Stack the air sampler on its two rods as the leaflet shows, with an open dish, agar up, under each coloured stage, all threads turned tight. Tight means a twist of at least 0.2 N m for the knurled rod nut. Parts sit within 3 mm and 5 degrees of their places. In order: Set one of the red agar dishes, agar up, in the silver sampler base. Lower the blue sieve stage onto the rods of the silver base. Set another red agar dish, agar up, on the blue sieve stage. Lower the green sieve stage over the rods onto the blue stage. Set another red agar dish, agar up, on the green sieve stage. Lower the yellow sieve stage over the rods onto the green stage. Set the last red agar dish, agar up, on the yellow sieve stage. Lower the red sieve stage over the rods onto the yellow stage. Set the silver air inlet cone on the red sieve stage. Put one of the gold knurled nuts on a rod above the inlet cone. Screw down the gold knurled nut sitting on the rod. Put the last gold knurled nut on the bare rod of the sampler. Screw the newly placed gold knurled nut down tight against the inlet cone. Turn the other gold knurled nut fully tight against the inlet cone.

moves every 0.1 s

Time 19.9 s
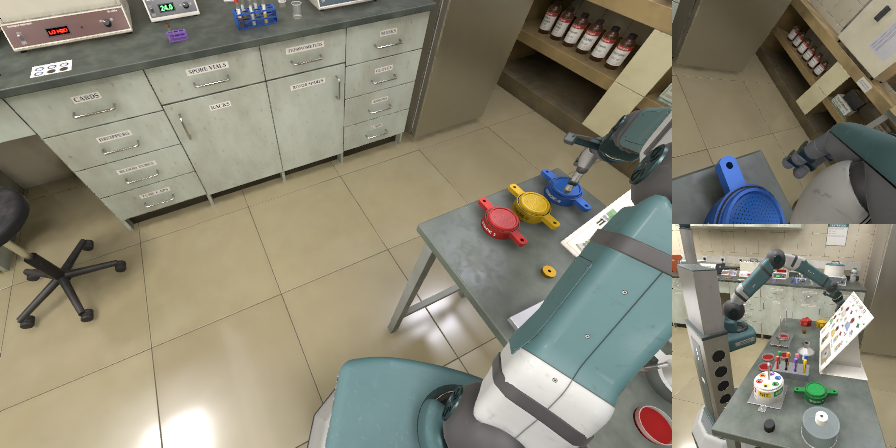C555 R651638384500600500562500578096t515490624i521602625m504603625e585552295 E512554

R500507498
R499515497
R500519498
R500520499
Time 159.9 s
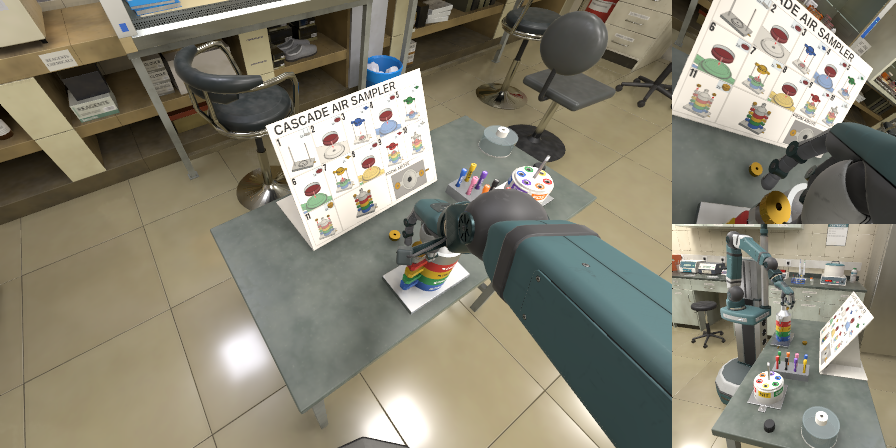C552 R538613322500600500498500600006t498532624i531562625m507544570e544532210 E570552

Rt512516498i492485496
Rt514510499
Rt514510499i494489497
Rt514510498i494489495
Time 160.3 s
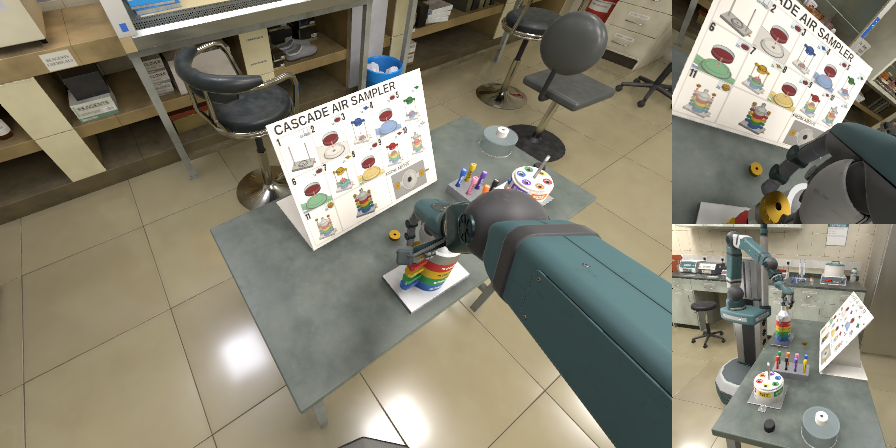C552 R538612322500600500498500600002t502534625i528559625m507544570e544532209 E570552

Rt514511497i494489495
Rt514513496i494488494
Rt514514495i494488494
Rt513515494i494487494
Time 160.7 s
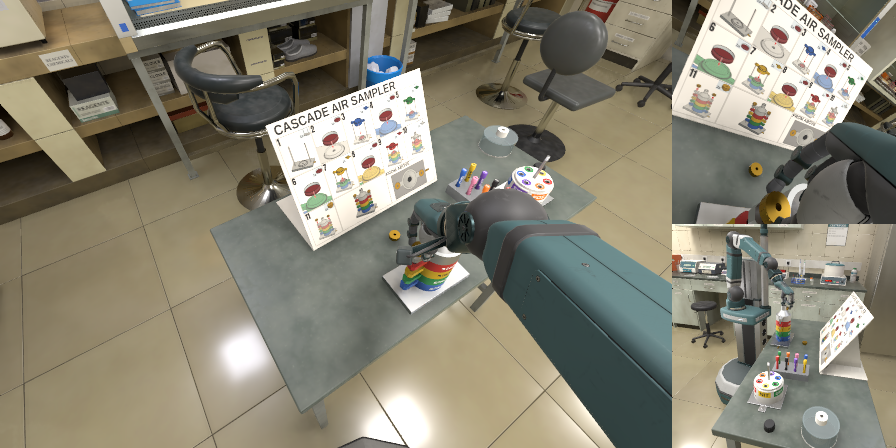C552 R538613322500600500498500600007t507531625i522563625m507544570e544532209 E570552

Rt513516494
Ri498485495
Rt503500500i497501500
Rt500497500i498503500
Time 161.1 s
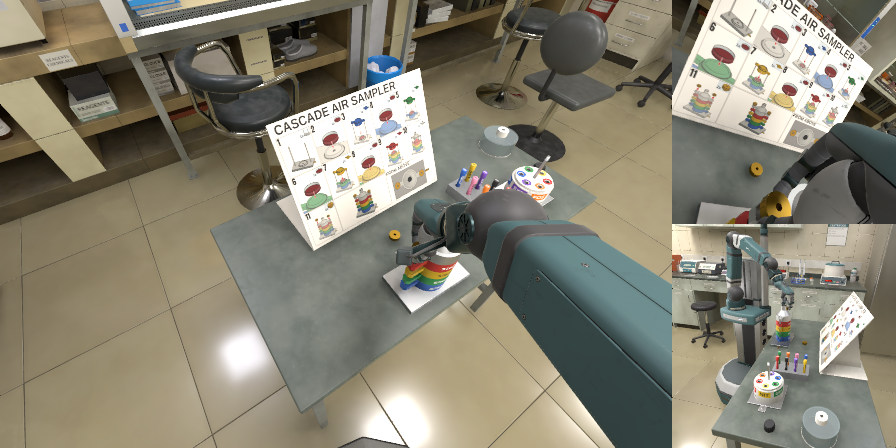C552 R538613322500600500498500600011t515529624i516566625m507544570e544532209 E570552

Rt499495500i499505500
Rt497497500i502503500
Rt491500500i508500500
Rt486504500i513496500
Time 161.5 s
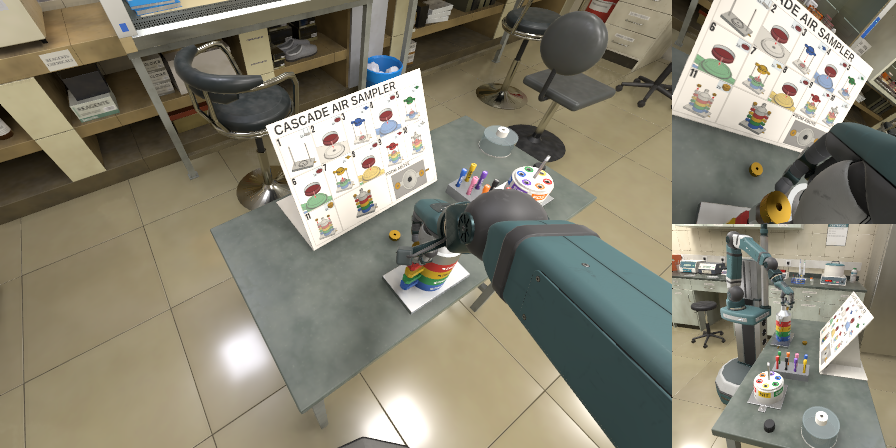C552 R538613322500600500498500600017t511525624i518570625m507544570e544532209 E570552

Rt486508500i514493500
Rt492508499i508492499
Rt502511499i500489498
Rt510515498i493486496
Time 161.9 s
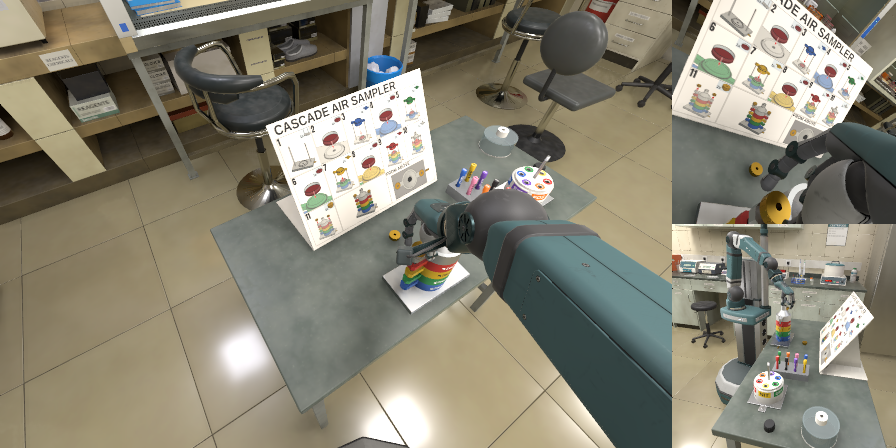C552 R538613322500600500498500600003t499534624i530560624m507544570e544532209 E570552

Rt513515497i492485495
Rt514510499i494490497
hold
Rt514510498i494489496
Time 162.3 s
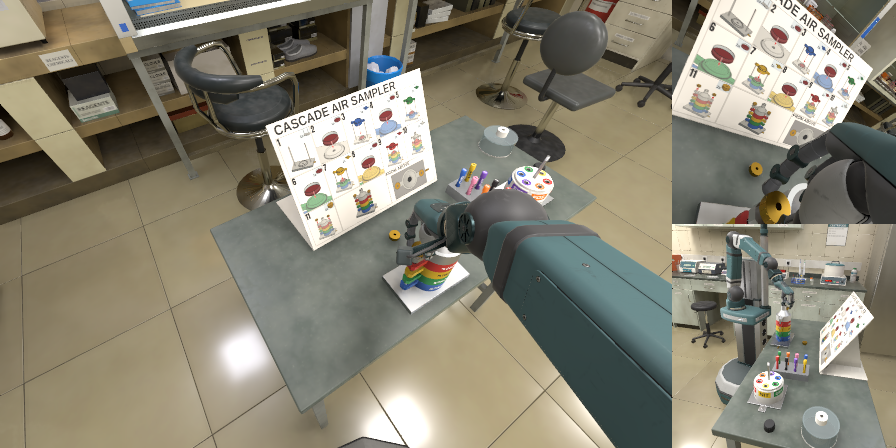C552 R538612322500600500498500600003t503534625i527560625m507544570e544532209 E570552

Rt514512496i494489495
Rt514513495i494488494
Ri494487494
Rt513516495
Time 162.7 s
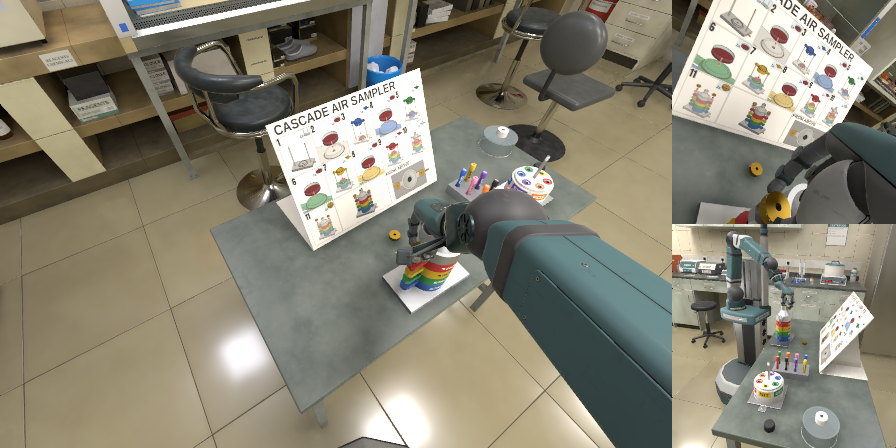C552 R538613322500600500498500600008t508531624i522563625m507544570e544532209 E570552

Rt511517494i496485495
Rt510518494
Rt503499499i498502500
Rt500495500i499505500
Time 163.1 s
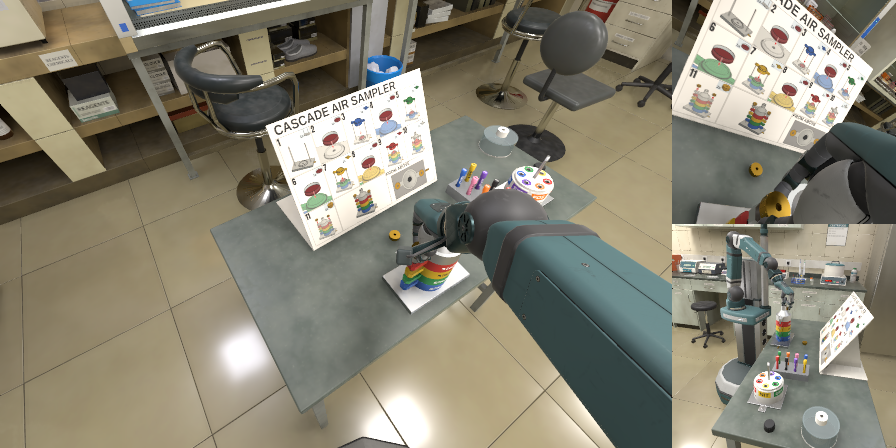C552 R538613322500600500498500600011t515529624i515566625m507544570e544532209 E570552

Ri501505500
Rt494498500i506502500
Rt488502500i511498500
Rt485506500i514494500
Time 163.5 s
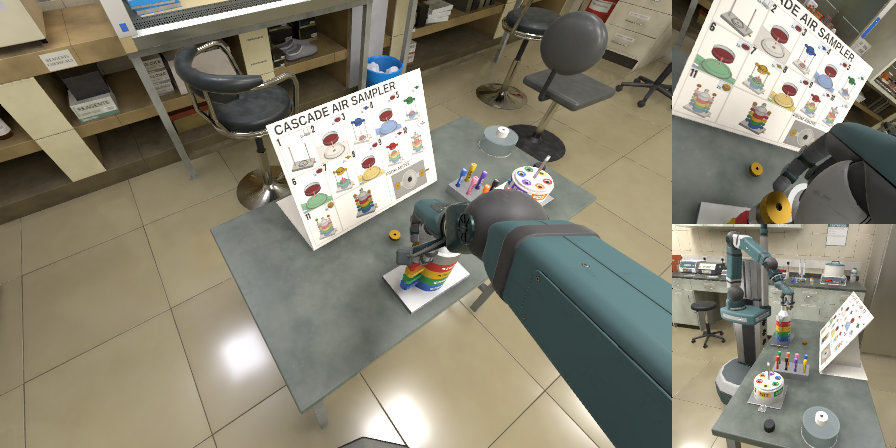C552 R538613322500600500498500600016t509526624i521569625m507544570e544532209 E570552

Rt489508500i511492500
Rt497510499i503491499
Rt507514499i495487497
Rt512516498i492484495
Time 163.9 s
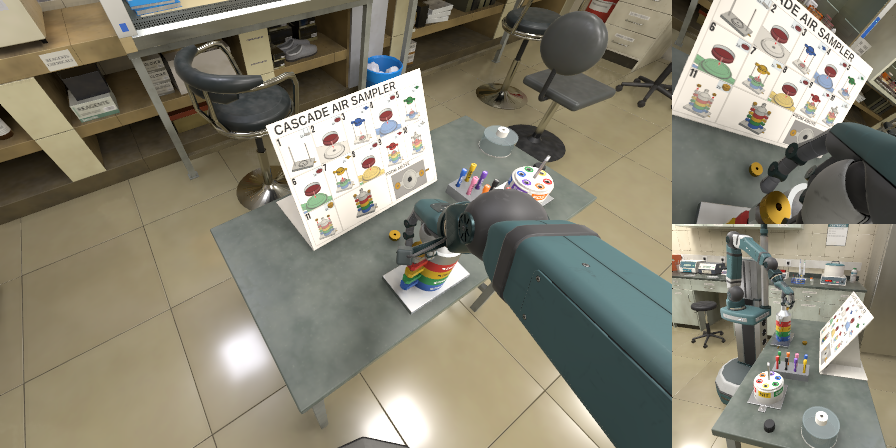C552 R538613322500600500498500600001t500535624i529559624m507544570e544532210 E570552

Rt515510499i494489496
hold
Rt514510498i494490496
Rt514512496i494489495
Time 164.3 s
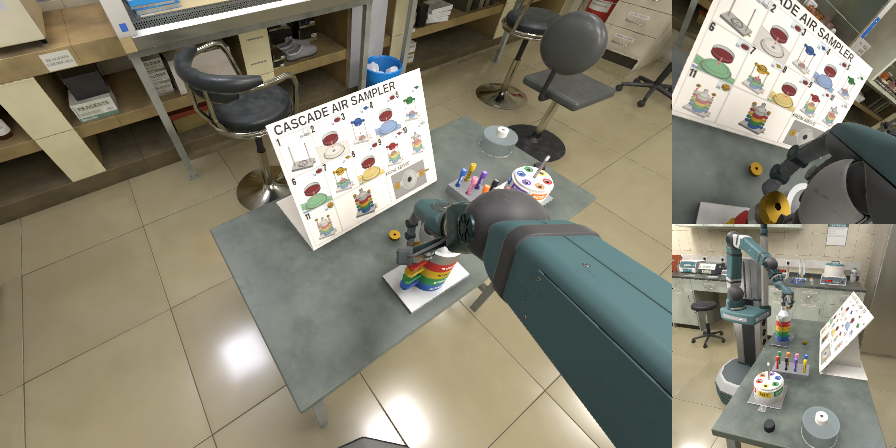C552 R538613322500600500498500600004t503533625i527560625m507544570e544532209 E570552

Ri493488495
Rt514514495
Rt513516494i494487494
Rt512517494
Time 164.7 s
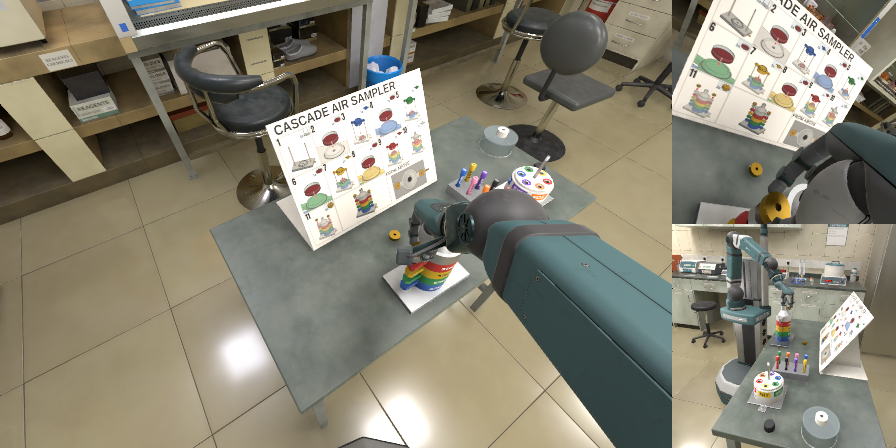C552 R538613322500600500498500600009t509530624i520563625m507544570e544532209 E570552

hold
Rt503499500i498501500
Rt501496499i498504500
Rt500495499i499505500
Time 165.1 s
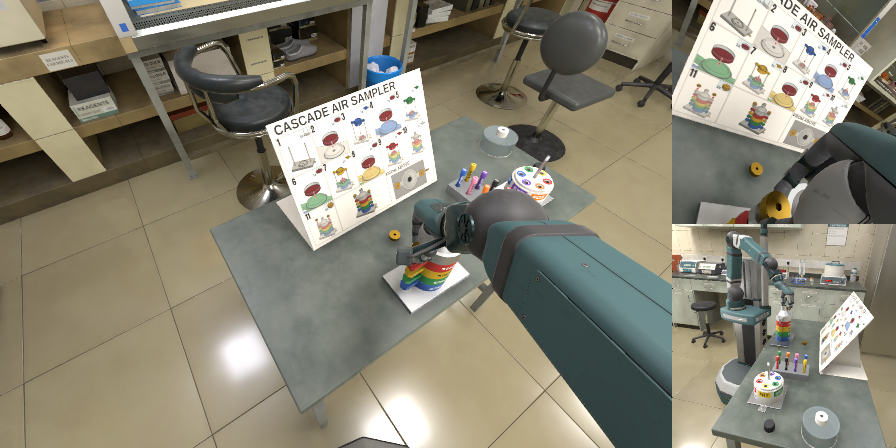C552 R538613322500600500498500600013t514528624i516567625m507544570e544532209 E570552

Rt497497500i503503500
R501500500t491500500i509500500
Rt486505500i513495500
Rt486508500i513493500
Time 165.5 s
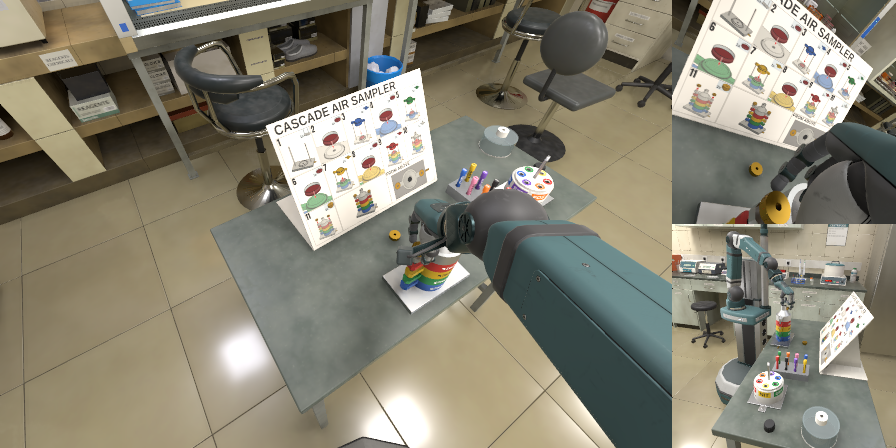C552 R538613322500600500498500600016t508525624i521569625m507544570e544532210 E570552

Rt493509500i506492499
Rt503512499i498489498
Rt511515498i493485496
Rt513515497i493485495
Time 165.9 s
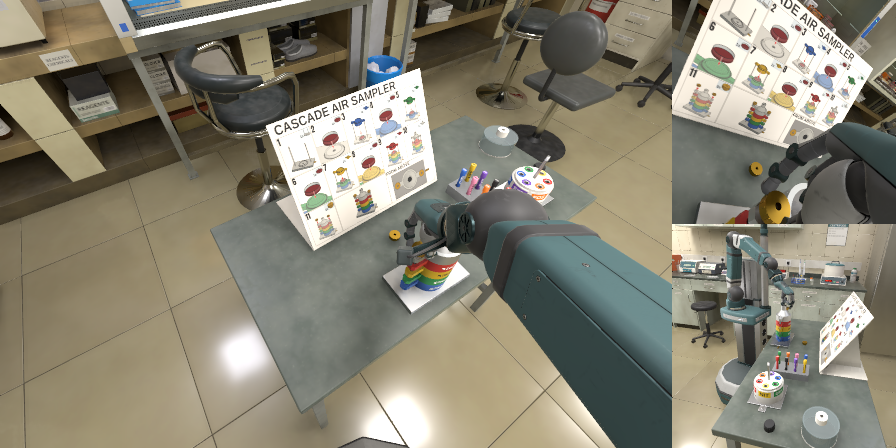C552 R538613322500600500498500600001t500535624i529559624m507544570e544532210 E570552

Rt514509499i494489496
Rt515509499
Rt515510498i494489496
Rt515512497i494489495
